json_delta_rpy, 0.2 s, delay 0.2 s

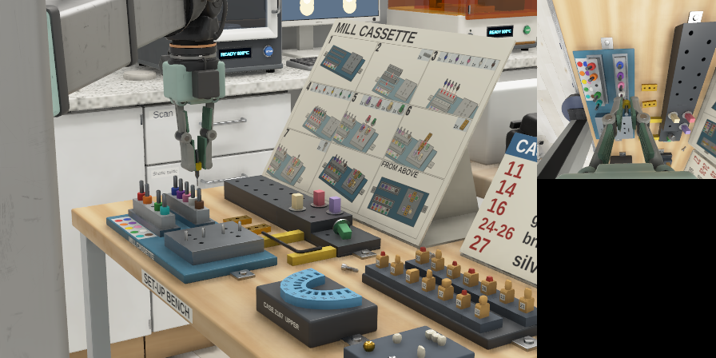R 568 -545 102, 0 0 -100, -1 -100 0, 12. Camera -529 -24 390, 84 -49 -25, -50 -86 -1

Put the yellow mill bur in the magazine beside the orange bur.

{"arm": {"position": {"x": 0.7, "y": 6.9, "z": -4.5}, "grip": 0.09}}
